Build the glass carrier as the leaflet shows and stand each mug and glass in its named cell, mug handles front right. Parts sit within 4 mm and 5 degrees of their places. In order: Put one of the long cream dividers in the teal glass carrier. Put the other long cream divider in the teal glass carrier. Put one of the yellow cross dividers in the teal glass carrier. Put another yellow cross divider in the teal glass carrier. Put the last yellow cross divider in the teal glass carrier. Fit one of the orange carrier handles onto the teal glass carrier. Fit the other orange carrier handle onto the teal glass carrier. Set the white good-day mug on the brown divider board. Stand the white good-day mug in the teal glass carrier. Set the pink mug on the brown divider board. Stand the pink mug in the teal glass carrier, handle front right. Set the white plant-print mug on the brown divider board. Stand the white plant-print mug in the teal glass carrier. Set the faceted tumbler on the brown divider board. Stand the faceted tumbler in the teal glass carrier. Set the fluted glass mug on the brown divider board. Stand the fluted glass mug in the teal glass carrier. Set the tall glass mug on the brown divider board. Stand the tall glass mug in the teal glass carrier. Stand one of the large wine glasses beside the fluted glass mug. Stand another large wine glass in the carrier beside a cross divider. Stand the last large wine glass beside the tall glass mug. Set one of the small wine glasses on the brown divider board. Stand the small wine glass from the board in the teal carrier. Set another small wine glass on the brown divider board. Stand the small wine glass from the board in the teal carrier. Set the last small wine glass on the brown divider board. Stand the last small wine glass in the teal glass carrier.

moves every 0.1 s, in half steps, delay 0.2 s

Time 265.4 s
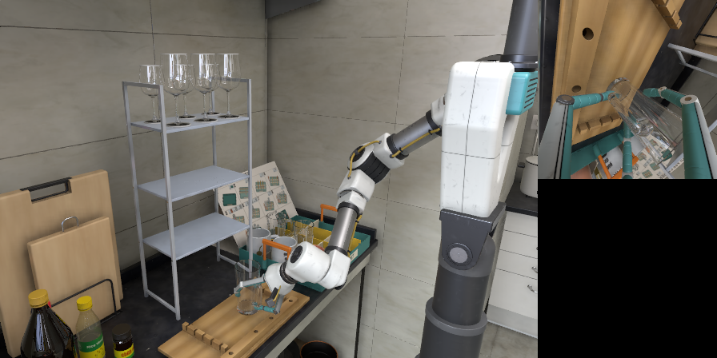C518 R491668499449569551451428549060t500468698i535521699m467519699e575574526

Rt501509498
R501498498t500505499i479493496m520494496
Rt500499500i500500501m500500501
Ri501501500m499501500
Rt500499500i501501500m499501500
Rt500498500i500501499m499501499
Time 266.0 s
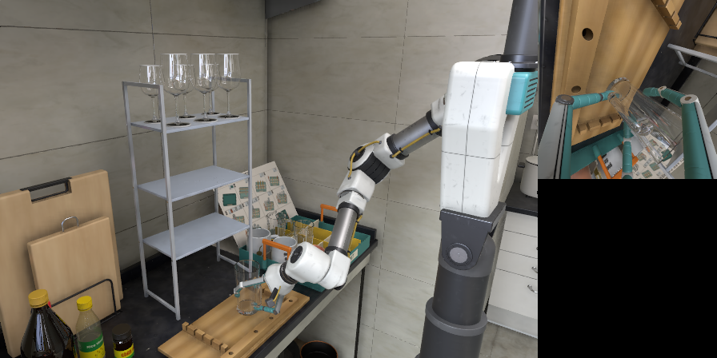C518 R491668499449569551451428549065t500467698i537521700m465520699e575574526

Rt500497500i501502500m498502500
Rt500488501i506505500m493505500
Rt500486501i510507500m492505500
Ri507503500m495503500
Ri501500500
R508496490i497498500
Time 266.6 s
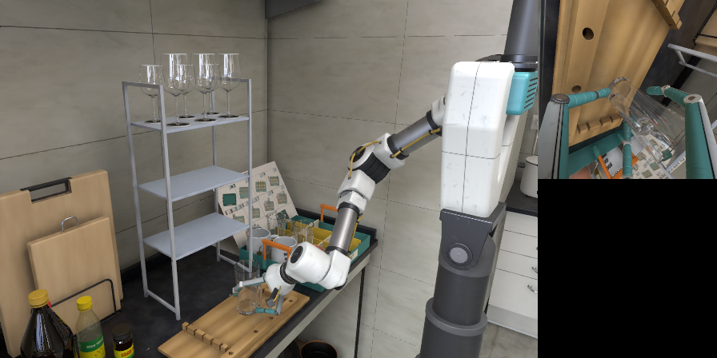C518 R491668499449569551451428549086t500453699i545527700m458525699e576574526

R522492478i497498500
R532470470499496494500
R534438471495492489500t500499500e503468538
R523404484489486480500e497436564
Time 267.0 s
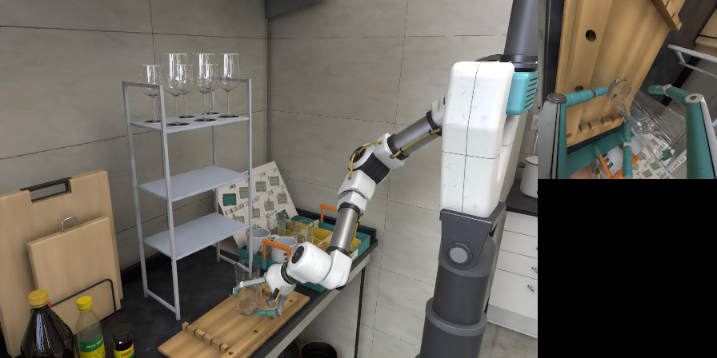C518 R493668497449569551451428549086t500451699i544525700m457525699e576575526

R509380504485482473500e496408581
R495370515484478469500e497394583
R490374519482476467500e499390576
R486398518482476467500t500501500i499500500m501499500e500400562
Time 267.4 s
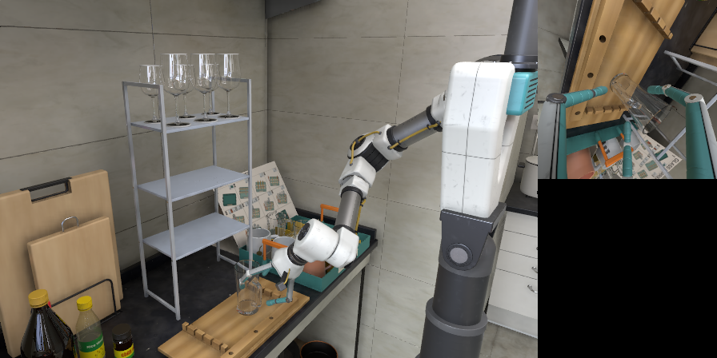C518 R497649496455580540436440548087t500450699i543525700m457525699e576561539

R481430517482474465500e498414544
R477460516482474465500e494430528
R473482517482474465500
R471494515482476465500
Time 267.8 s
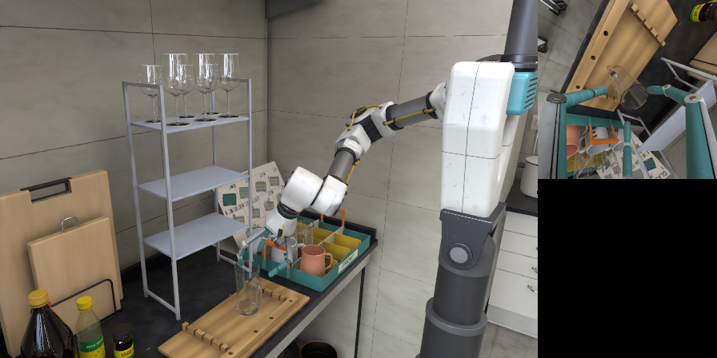C518 R495636498468591524418460542085t500451699i543525700m458524699e575545547

R471500515480474466500
R471502515480474466500
R471504515480474466500
R476506510482478469500
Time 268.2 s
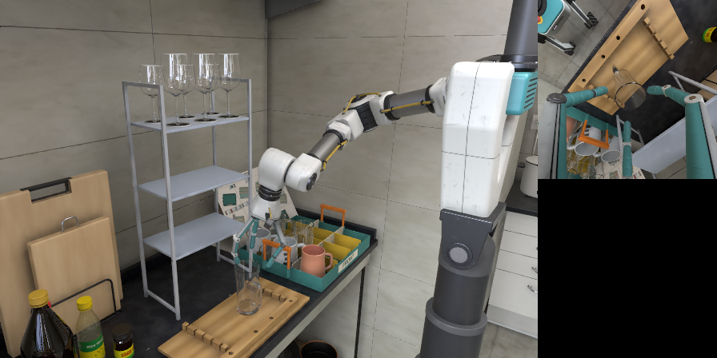C518 R492636500483598511408480533085t500451699i543525700m458524699e572539547

R483514506489484478500
R492514500
R500510498499496496500
hold
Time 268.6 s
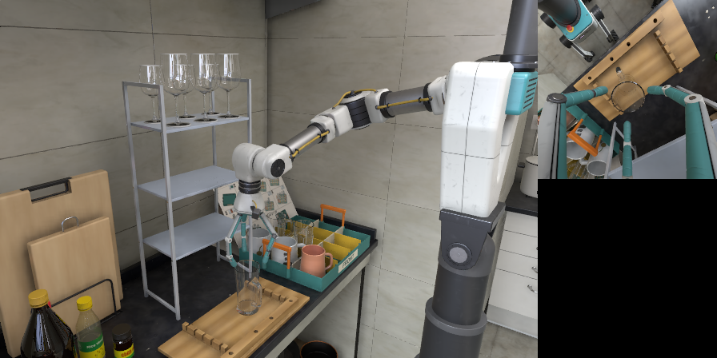C518 R488638502499600500402499522085t500451699i543525700m458524699e567538542

R502500500500500500500
hold
hold
R500508498
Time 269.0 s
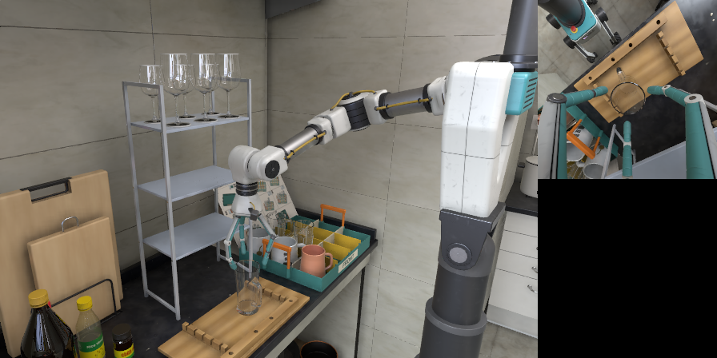C518 R488639502500600500402500521085t500451699i543525700m458524699e567539542

R500522498
R499536496500502500500
R499540496
R501536496
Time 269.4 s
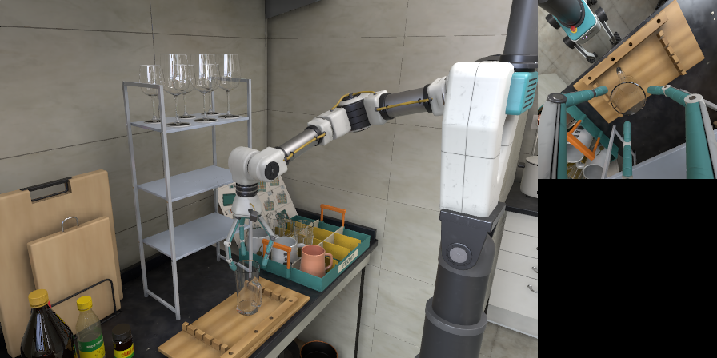C518 R488642502500600500402500521085t500451699i543525700m458524699e567541541

R501526498e496508493
R501514498e497504495
hold
hold
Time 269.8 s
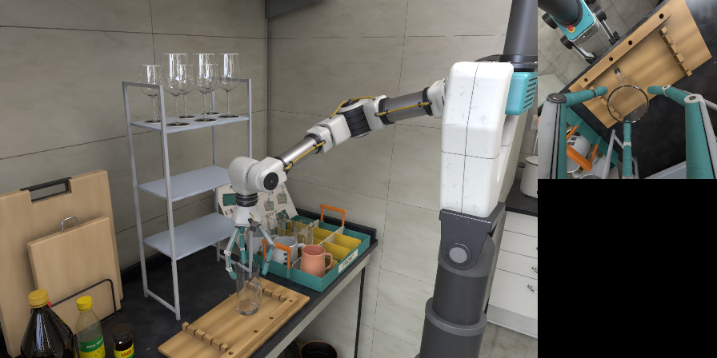C518 R488648502500600500402500522085t500451699i543525700m458524699e566543540

Rt500503500i498498500m503499500
Rt500505500i496497500m504498500
Rt500505500i496497500m504498500
Rt500505500i496498500m504497500
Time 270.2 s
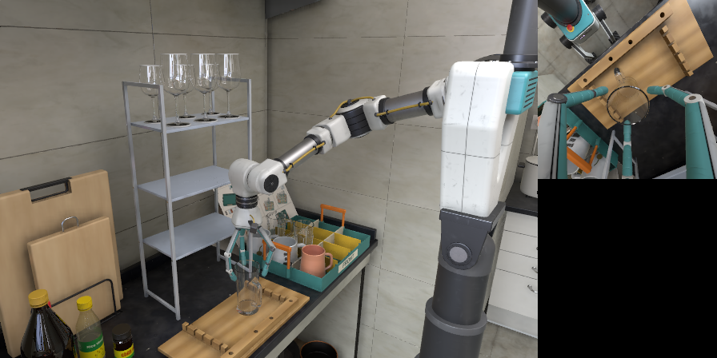C518 R488648502500600500402500522080t500454699i541523700m460523699e566543539

Rt500505500i496498500m504497500
Rt500505500i496498500m504498500
Rt500505500i496497500m500500501
Rt500501500i498499500m502499500
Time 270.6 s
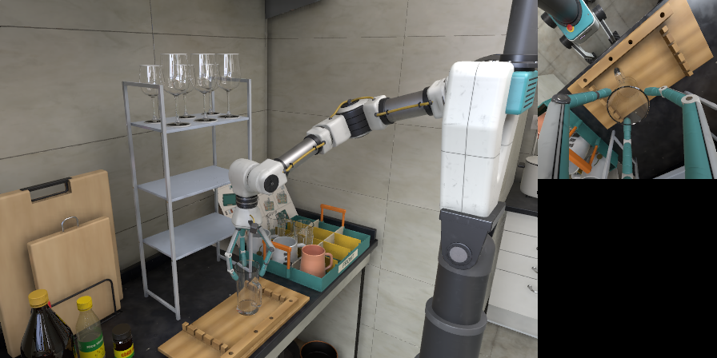C518 R488648502500600500402500522069t500461699i536521700m464521700e566543539

Rt500512498i484491497m516490497
Rt500523494i470483491m532482491
Rt500532491i460477486m540477486
Ri461477487m539477487
Rt500529492
Ri462476487
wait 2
R500478498
R502454500
R507420504500496500500
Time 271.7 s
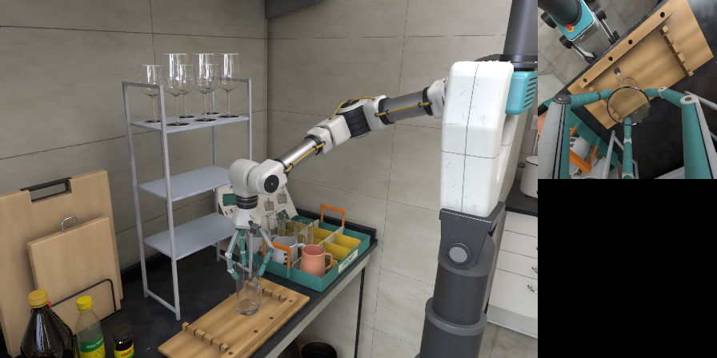C518 R489648502500600500402500522065t500463698i535521699m466521699e566543540

R520396516500492500500
R542396539500480500500e539432559
R564408563500472498500
R578424578500464498500
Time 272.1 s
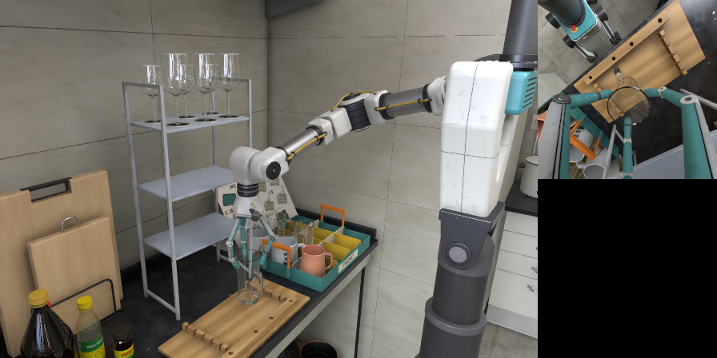C518 R490635504499600500402499519065t500463698i535521699m466521699e570535547

R584430585500462498500
R586434587500460498500
R588438586500460498500e601454561
R589448588500460498500e603458554
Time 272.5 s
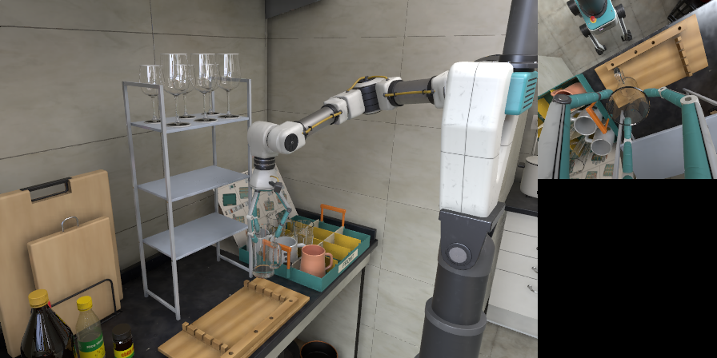C518 R504622518499600500400499498065t500463698i535521699m466521699e586526560

R591458590501458498500e610464548
R593472591502458500500e610478540
R594482593502456500500e613486533
R596500592500456498500e613492525
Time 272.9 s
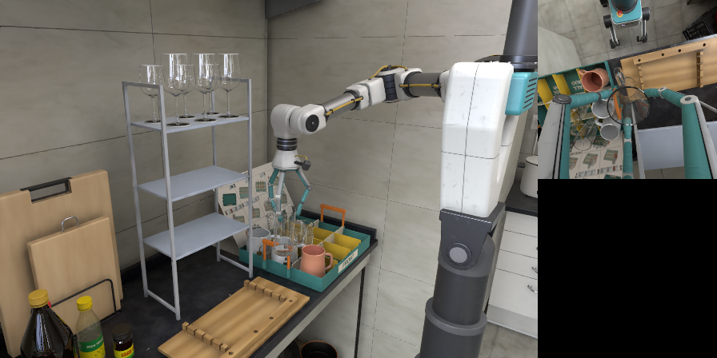C518 R519614534499600500404499472065t500463698i535521699m466521699e605519569

R594510595500456498500e609496519
R594522593500458498500t500529493m538475486e608502514
R591528591502458500500e598504508
R591534590502458500500
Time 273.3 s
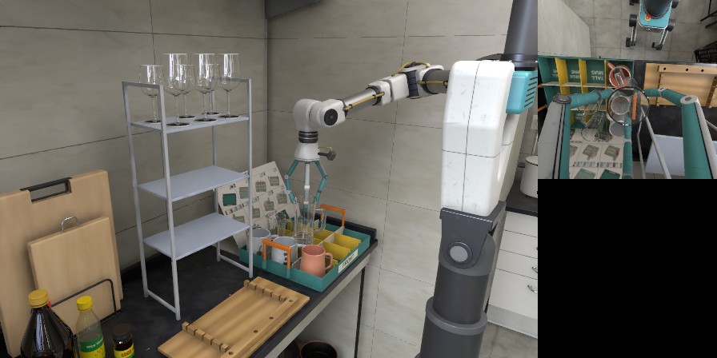C518 R536615552500600499415499448065t500463698i535521699m466521699e625518573

R588538586502460500500
R571556567501468498500
R547570544501478498500
R523568521
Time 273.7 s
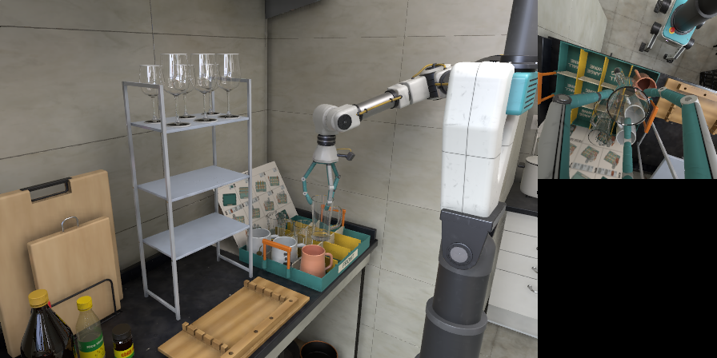C518 R552622568500600500430499428065t500463698i534521699m466520699e640520573

R508550506
R501524498
hold
hold
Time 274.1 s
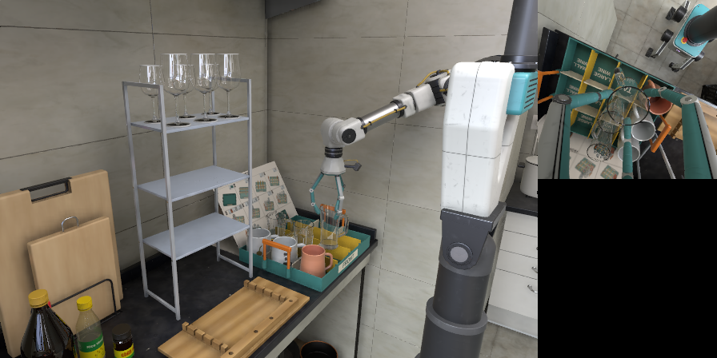C518 R557634572501600500435500424065t500463698i534521699m466520699e640524573

hold
R499508496
R499520496
R499536496e487514499
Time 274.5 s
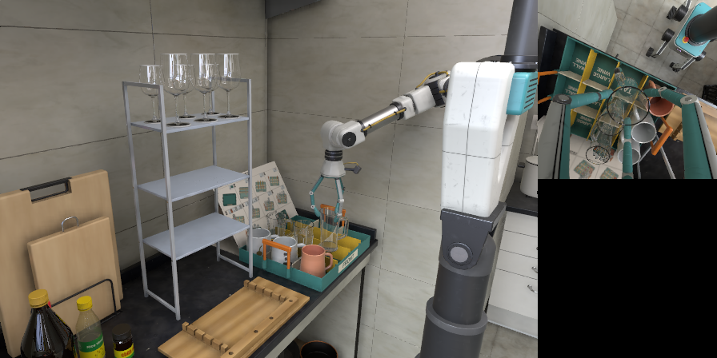C518 R556634572501600500435500424065t500463698i534521699m466520699e640525573

R499542496500498502500e487514499
R498546499i463475487m539476486
R500546498
R501540496
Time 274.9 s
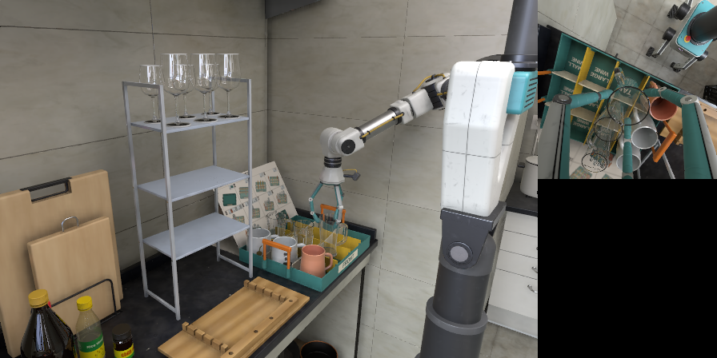C518 R556642573500600500436500423065t500463698i535521699m466520699e638527573

R499530496
R501522496
R501516498
R501508498
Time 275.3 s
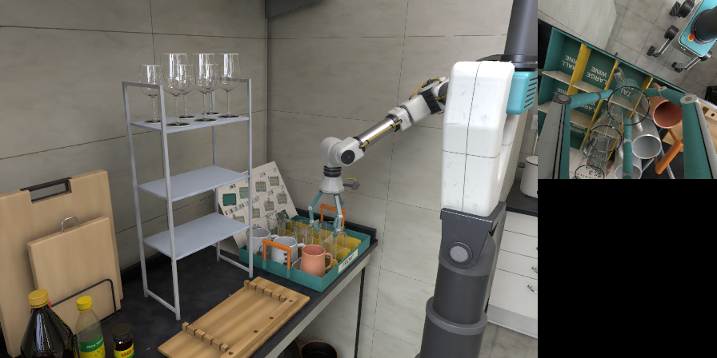C518 R556649572500600500436500423065t500463698i535521699m466521699e636530572

R501504498t500522495i471481491m529481491
Rt500507499i490494498m510493498
Rt500499500i501500500m499500500
Rt500499500i501501500m499501500
Rt500499500i501501500m499501500
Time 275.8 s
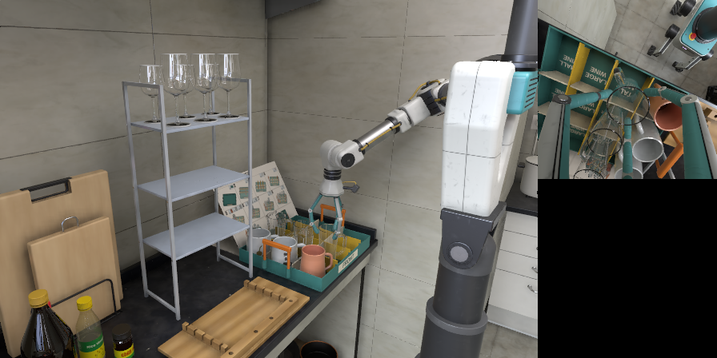C518 R556651573500600500436500423069t500461699i536521699m464521699e636531572

Rt500499500i502501500m499501500
Rt500494500i505503500m496503500
Rt500491500m494503500
Rt500494500m496502500
Rt500498501
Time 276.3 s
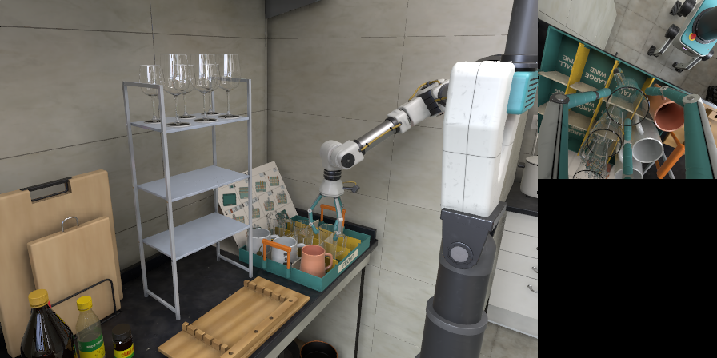C518 R556651572500600500436500423080t500454699i541524699m460524699e635531572

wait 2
R499478496m500499500
R499454496t500497500i502501500m497501500
R497420495499502502500
R494394491499506504500e532452505
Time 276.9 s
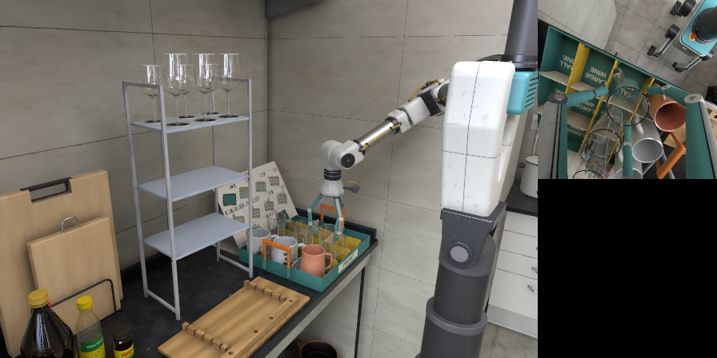C518 R556649572500600500436500423083t500452700i542524699m458524699e636530572

R482378484496512509500
R470374476495518514500
R458376471492522518500
R456376469491524521500
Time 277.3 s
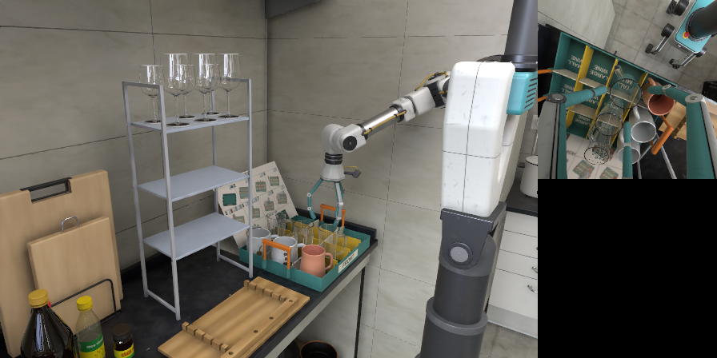C518 R554631571496600499432496426088t500449699i543525699m456525699e642522573

R453376468491526523500
R453376466491526523500e528464497
R452376464491526523500
R452376464491526523500
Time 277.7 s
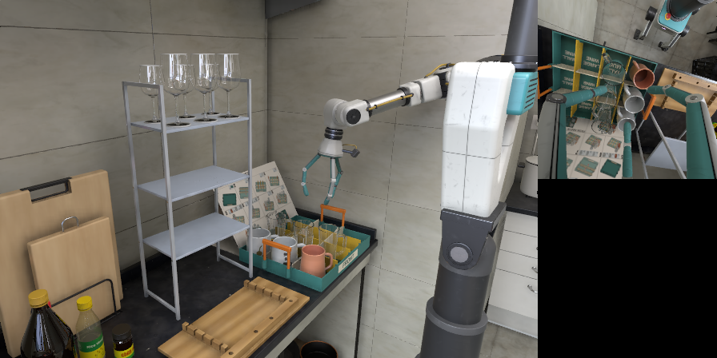C518 R544607565481598496423482439088t500449699i543525699m456525699e647517573

R452378464491526523500
R455378465491526523500
R455378465491526523500
R454378463491526523500
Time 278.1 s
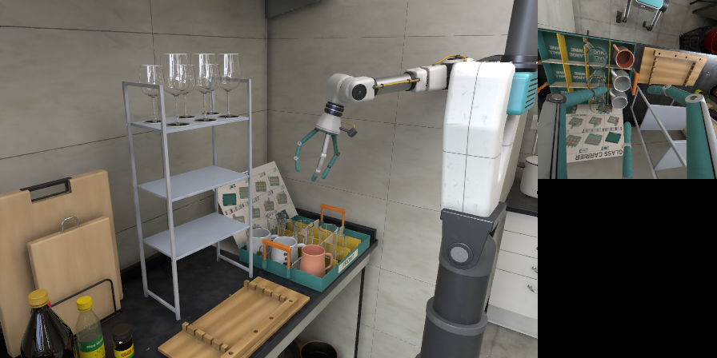C518 R535588560468595495418470452088t500449699i543525699m456525699e650512572

R452378464491526523500e501466498
R452378464491526523500e493466497
R452378464493526522500e489468498
R454380462493524522500e487474499
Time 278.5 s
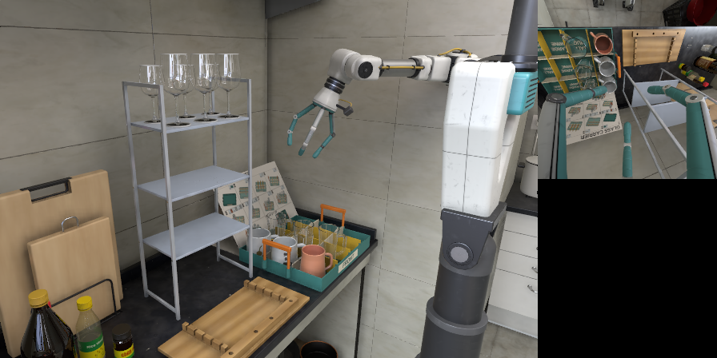C518 R526566554455589496416456468088t500449699i543525699m456525699e649506572

R452378462491524523500e487470499
R452378462491526525500
R452378462491526525500
R452378462493526524500
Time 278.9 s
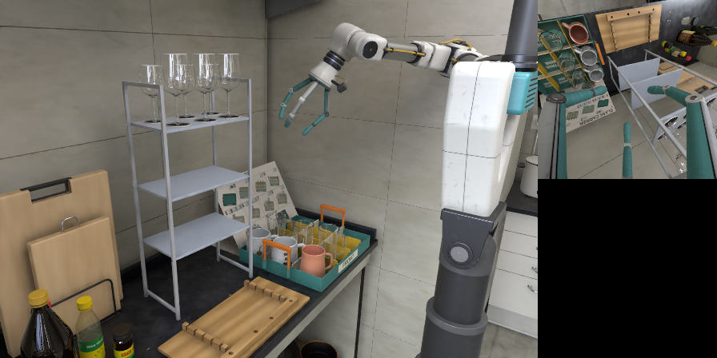C518 R516542548441581501420442485088t500449699i543525699m456525699e644500572

R452380462491526523500
R452380462491526523500e463458492
R454386463493524522500e465454490
R459398466494522520500
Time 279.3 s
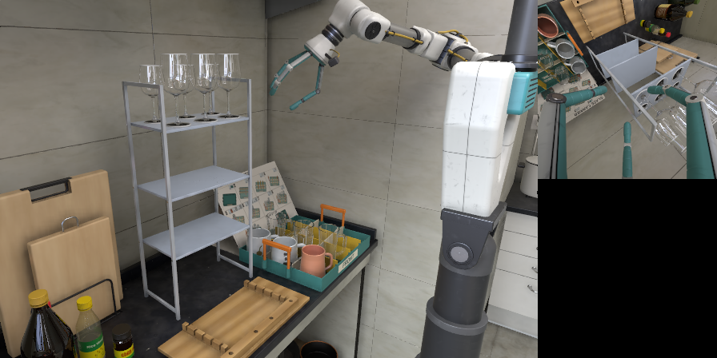C518 R507520543431572507428431501088t500449699i543525699m456525699e637493571

R469420472495516515500
R479446480496512511500
R489470488
R497486495
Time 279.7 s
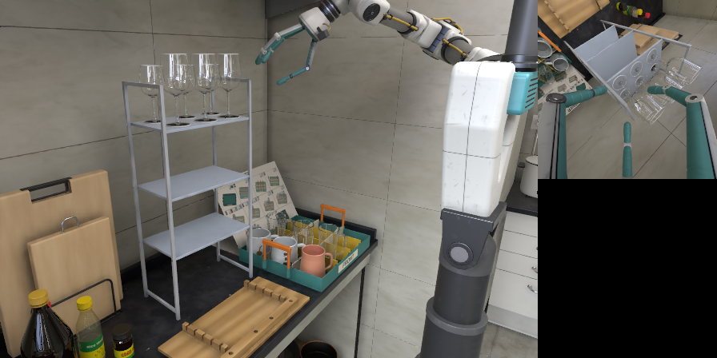C518 R500506539426566513435425510088t500449699i543525699m456525699e630486569

hold
hold
R501498496
hold
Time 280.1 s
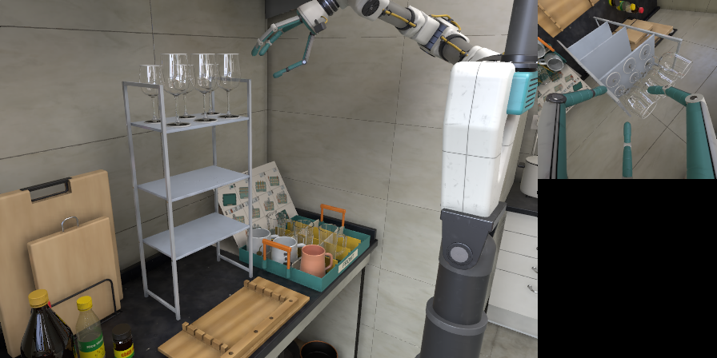C518 R499503538425565514436424512088t500449699i543525699m456525699e629486569

hold
hold
R501498494
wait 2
R495506487500504502500
R488514482500506502500
R471518492500506502500
R457516510
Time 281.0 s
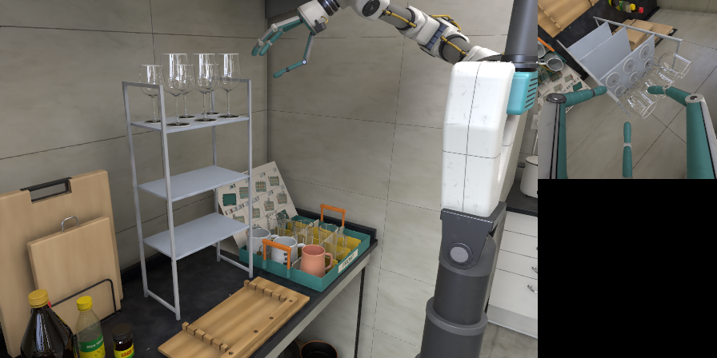C518 R499504538425564515437423513088t500449699i543525699m456525699e628486569

R450516524500502500500
R447516529
R449514528e477508499
R453510526
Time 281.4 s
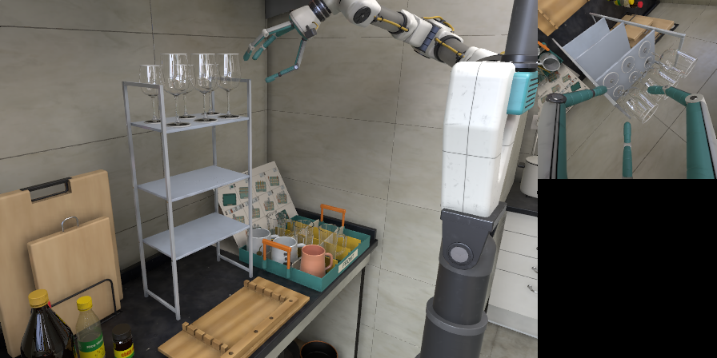C518 R492507540425564516437423514088t500449699i543525699m456525699e622488569

R457508518
R460506512
R460506505
R462504505
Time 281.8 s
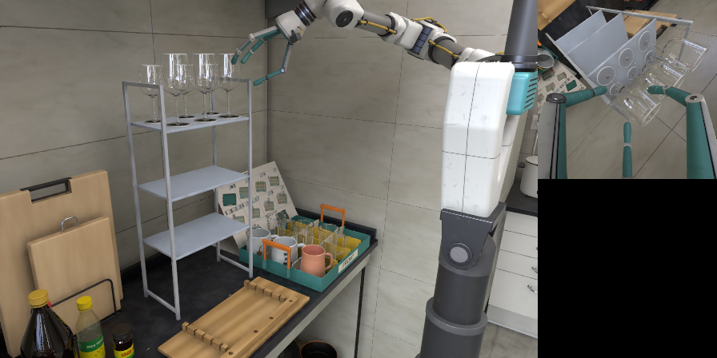C518 R483510545425564516437423514088t500449699i543525699m456525699e617488568

R466504502
R472502503
R482500500
hold
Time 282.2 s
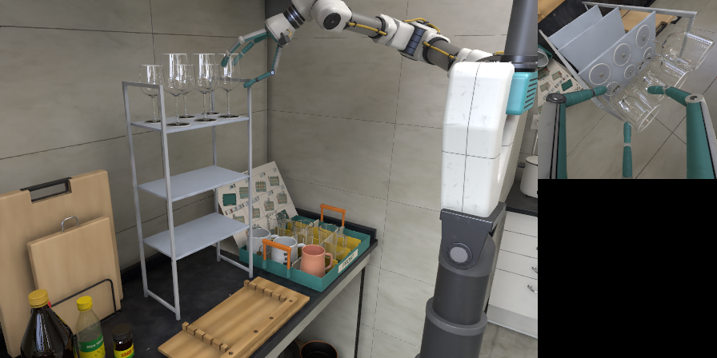C518 R477511546425564516437423514088t500449699i543525699m456525699e612489567

R499498496
Rt500503500i498498500m503498500
Rt500505500i496497500m505497500
Rt500505500
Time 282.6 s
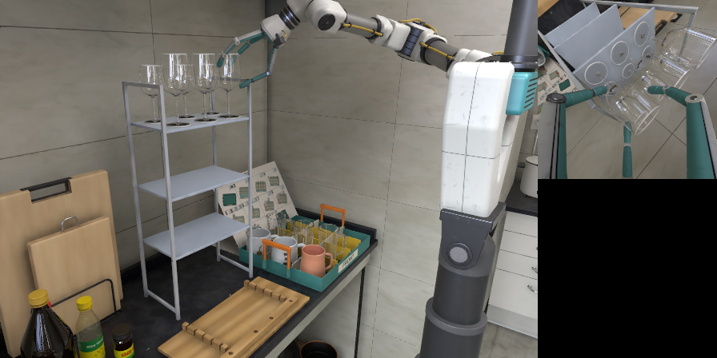C518 R475511547425564516437423514087t500450699i543525699m456525699e611489567

Rt500505500i496498500m504498500
Rt500505500i496498500m499500500
Rt500505500i496498500
Rt500505500i500501500
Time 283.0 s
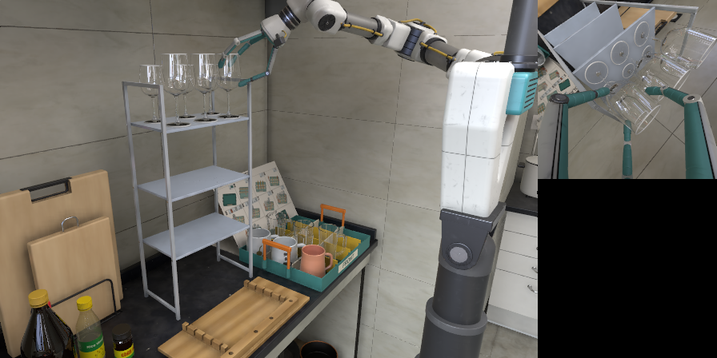C518 R475511547425564516438423514077t500457700i539522699m460523699e611489567

Rt500501500i501501500
Rt500504500i494496500m506497500
Rt500508499i488493499m512494499
Rt500511498i484491498m516492498
